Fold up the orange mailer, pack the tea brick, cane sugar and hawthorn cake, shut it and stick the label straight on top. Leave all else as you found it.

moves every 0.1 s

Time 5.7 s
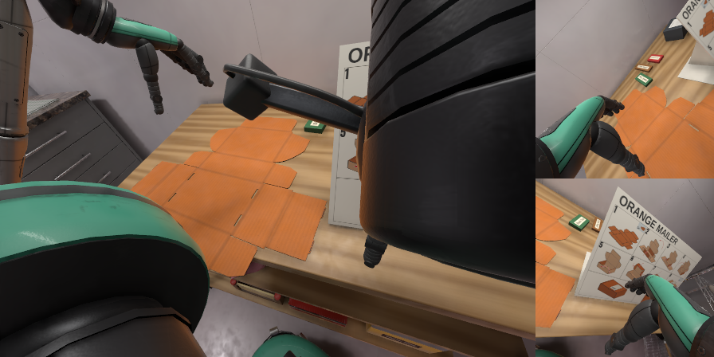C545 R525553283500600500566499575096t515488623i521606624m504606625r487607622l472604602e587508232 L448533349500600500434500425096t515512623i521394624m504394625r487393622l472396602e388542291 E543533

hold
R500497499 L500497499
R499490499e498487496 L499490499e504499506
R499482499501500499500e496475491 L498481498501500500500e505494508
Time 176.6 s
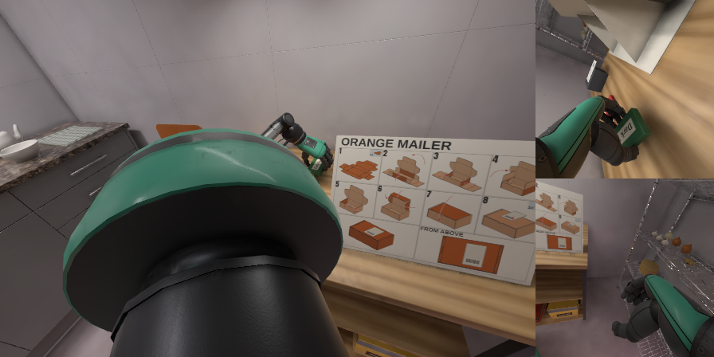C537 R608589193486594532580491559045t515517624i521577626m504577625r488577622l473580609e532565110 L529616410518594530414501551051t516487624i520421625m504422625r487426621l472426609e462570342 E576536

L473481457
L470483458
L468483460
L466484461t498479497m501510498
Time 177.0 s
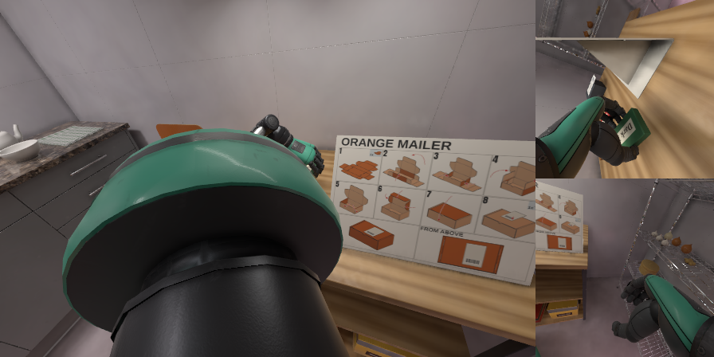C537 R608589193486594532580491559045t515517624i521577626m504577625r488577622l473580609e532565110 L515608393518594531414500550051t516487624i520421625m504422625r487426621l472426609e445577328 E576536

L463485463
L459487467
L457488470
L457490475499498500500
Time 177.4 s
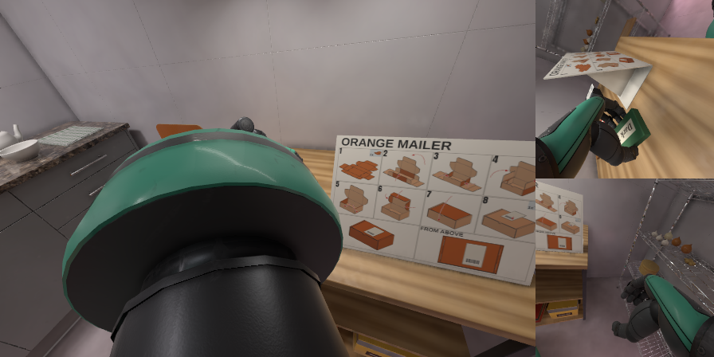C537 R608589193486594532580491559045t515517624i521577626m504577625r488577622l473580609e532565110 L498602379517594531413500550051t515488624i520422625m504422625r487426621l472426609e435581313 E576536

L458492480499495500500
L462494485499490500500
L468496490499485500500
L471497493499482500500
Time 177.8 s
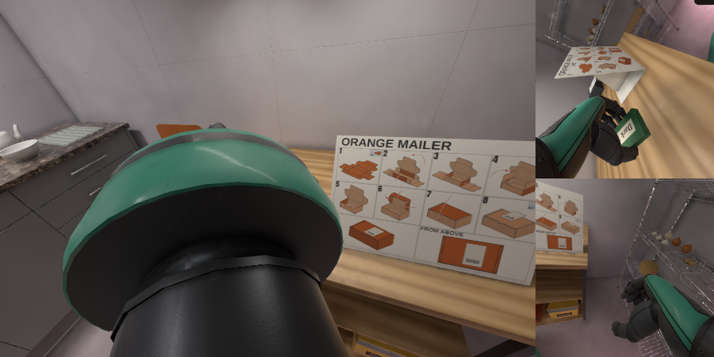C537 R608589193486594532580491559045t515517624i521577626m504577625r488577622l473580609e532565110 L482600373512594533406500534051t515488624i520422625m504422625r487426621l472426609e429582299 E576536

L471498494499482500500
L471498496499482500500
L472498498499482500500
L471499499500482500500e503506479
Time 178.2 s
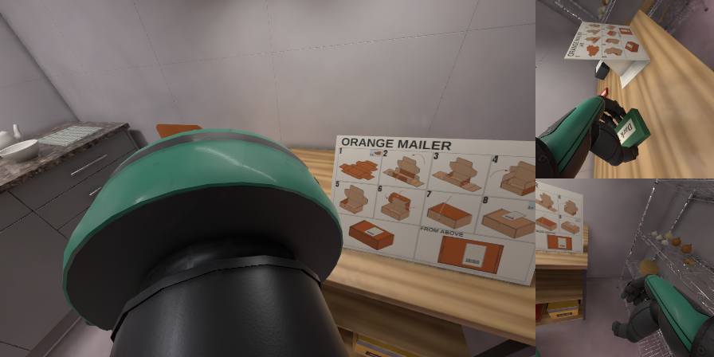C537 R608589193486594532580491559045t515517624i521577626m504577625r488577622l473580609e532565110 L469599371503594534400500507051t515488624i520422625m504422625r487426621l472426609e428583288 E576536

L471499500500482500500
L471500502500482500500
L471500503500482500500
L471501504500482500500
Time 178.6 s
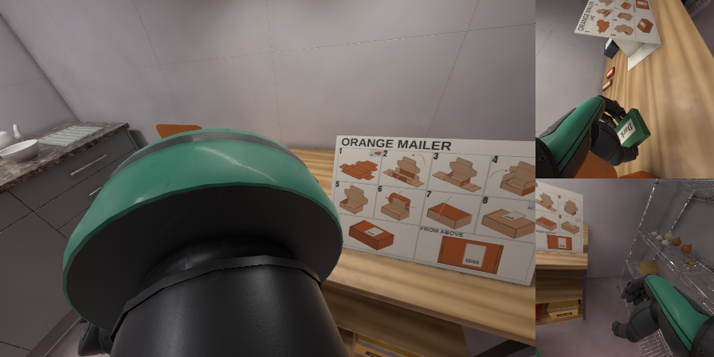C537 R608589193486594532580491559045t515517624i521577626m504577625r488577622l473580609e532565110 L456599372494594534402501480051t515488624i520422625m504422625r487426621l472426609e429585280 E576536

L472501506500482500500
L472501507500482500500
L472501507500482500500
L472501508500482500500
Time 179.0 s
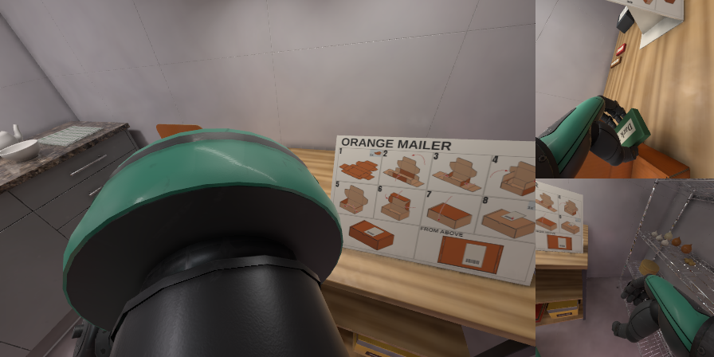C537 R608589193486594532580491559045t515517624i521577626m504577625r488577622l473580609e532565110 L444600374485594530411501454051t515488624i520422625m504422625r487426621l472426609e429585276 E576536

L472501509500482501500
L473502510500482501500
L473502511500482500500
L473502512500482500500
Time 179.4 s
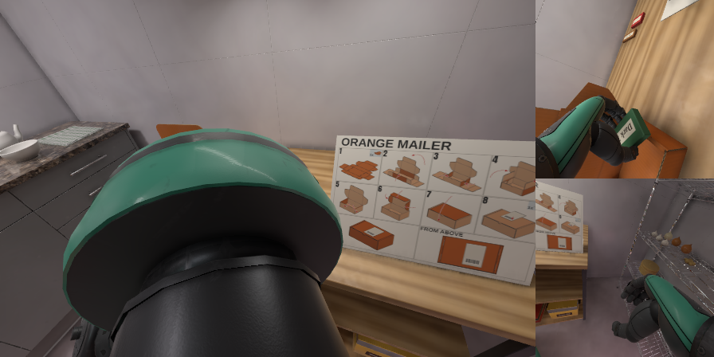C537 R608589193486594532580491559045t515517624i521577626m504577625r488577622l473580609e532565110 L431600379478594525427501432051t515488624i520422625m504422625r487426621l472426609e429585276 E576536

L473502513500482501500
L474503513500482501500
L474503513500482500500
L474503514500482500500t500479497i500509499r501502500
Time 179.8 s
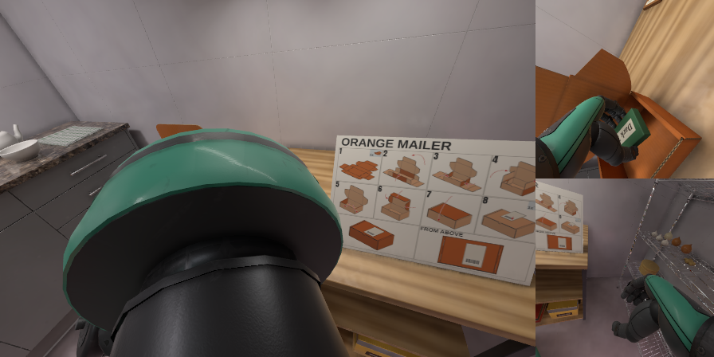C537 R608589193486594532580491559045t515517624i521577626m504577625r488577622l473580609e532565110 L419602384472594517447500415051t515488624i520422625m504422625r487426621l472426609e428585279 E576536

L475502514501482501500
L484501510501488501500
L494500504
hold
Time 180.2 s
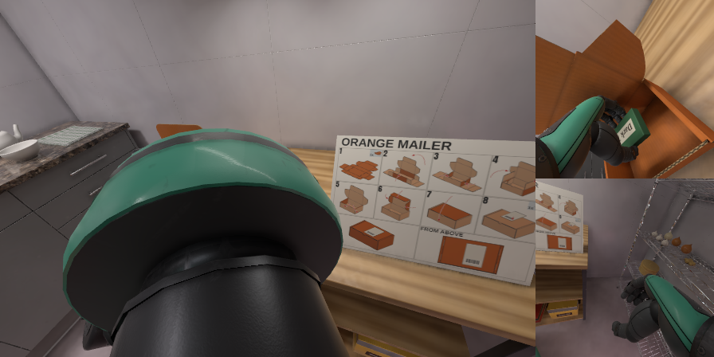C537 R608589193486594532580491559045t515517624i521577626m504577625r488577622l473580609e532565110 L413603387469594514460501408051t515488624i521422625m504422626r488426622l472426609e428584282 E576536

hold
L497509497
L493519496
L494525497
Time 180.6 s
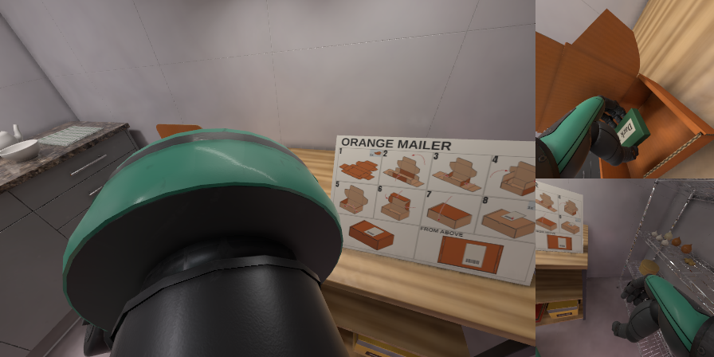C537 R608589193486594532580491559045t515517624i521577626m504577625r488577622l473580609e532565110 L411608386469594514460501408051t515488624i521422625m504422626r488426622l472426609e429585281 E576536

L498525499
L501525500e510510498
L501525500
L501521500
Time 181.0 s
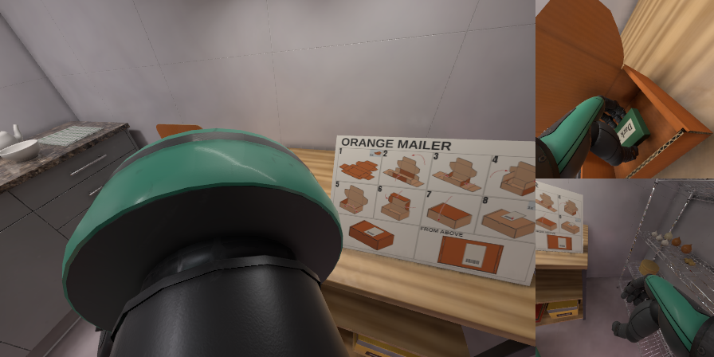C537 R608589193486594532580491559045t515517624i521577626m504577625r488577622l473580609e532565110 L411619386469594514460500408051t515488624i521422625m504422626r488426622l472426609e433589279 E576536

L500517500
L500513500t501479497m500511497r500502500
L500509500
L500505500
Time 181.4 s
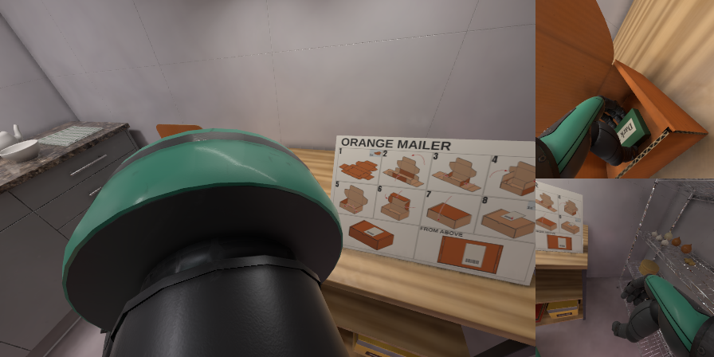C537 R608589193486594532580491559045t515517624i521577626m504577625r488577622l473580609e532565111 L411623386468594515460501408051t515488624i521422625m504422625r488426621l472426609e434591279 E576536

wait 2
Lt501484498i500507499m500508498
L500505499t500494500i500502500m500503500r500501500
Lt500501500i500499500m500499500r500499500l500499500
Lt500501500i500498500r500498500l500498500
Lt500501500i500498500m500498500r500497500l500497500
Lt500502500i500497500m500498500r500496501l500497500
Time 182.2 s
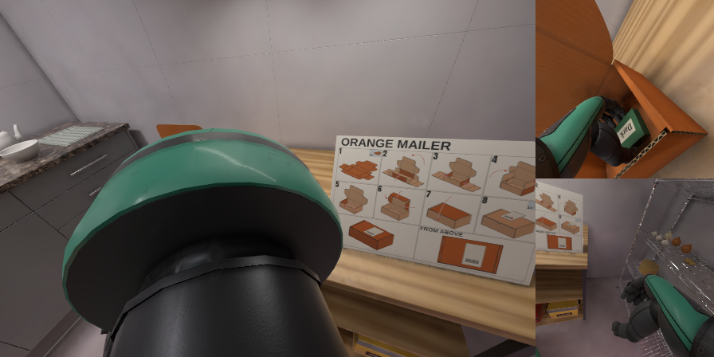C537 R608589193486594532580491559045t515517624i521577626m504577625r488577622l473580609e532565110 L411623386468594515460501408055t515490624i521420625m504420626r487426621l472424609e435591279 E576536

Lt500505500i500494500m500493500r500491501l500493500
Lt500506500i500490500m500492500r501488501l500487500
Lt500504500i501491500r501486501
Lt500501500i501490500m500497500r500491500
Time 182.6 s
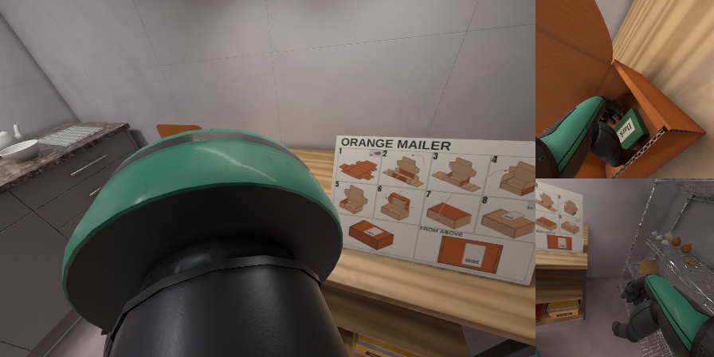C537 R608589193486594532580491559045t515517624i521577626m504577625r488577622l473580609e532565111 L411624386469594515460501408066t515495625i520415626m504413626r488415622l472411609e435591279 E576536

Lr500496500
L500503501i502493499r499500500
L500501501r500501500
L500491500t501496500i501500500m500501500
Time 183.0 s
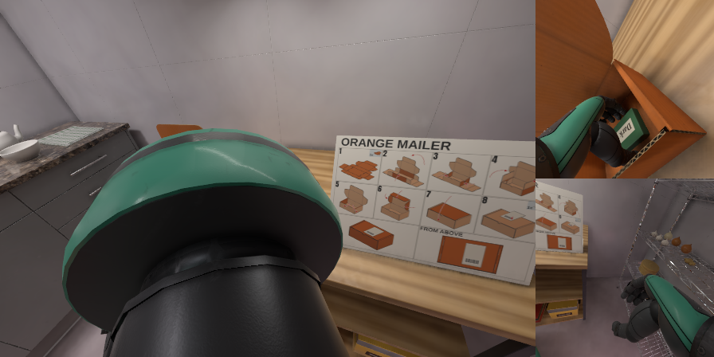C537 R608589193486594532580491559045t515517624i521577626m504577625r488577622l473580609e532565110 L411624386469594515460501408070t514496624i521408625m504412626r487411622l473411609e435591279 E576536

L499478500t501491500i500505501m500502499
L498467498501500499500t501489500i499508501m500503499
L498463496502500499500t500502500i500503500m500499500
L498462495503500499500
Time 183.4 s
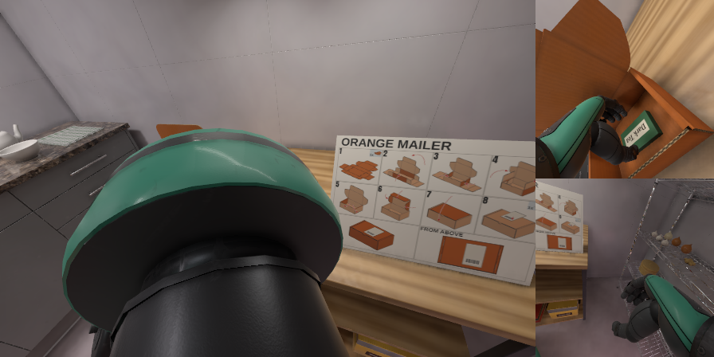C537 R608589193486594532580491559045t515517624i521577626m504577625r488577622l473580609e532565110 L411612385470594516460503408058t516487625i521414626m504414625r488411622l473411609e431588279 E576536

L500464494503501499500i500498500
L514477489503507499500
L529489484503514501500e507506485
L537496483503517501500e517516488
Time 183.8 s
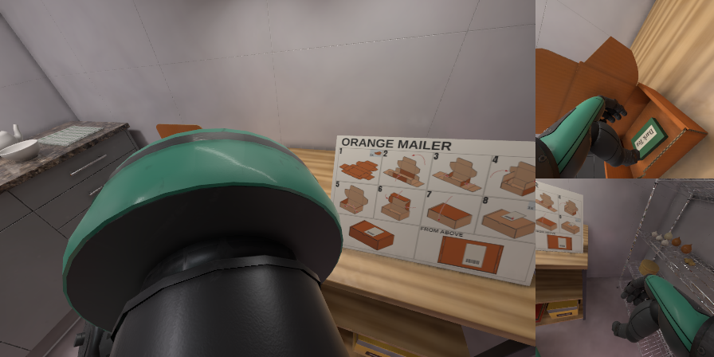C537 R608589193486594532580491559045t515517624i521577626m504577625r488577622l473580609e533565110 L417601381472593523451507413067t515494624i521412626m504412625r488411622l473411609e431587274 E576536

L538496484503518501500e523521495
L539497486503518501500e527522500
L539497487503518501500e528522503
L539497489502518501500e529520507
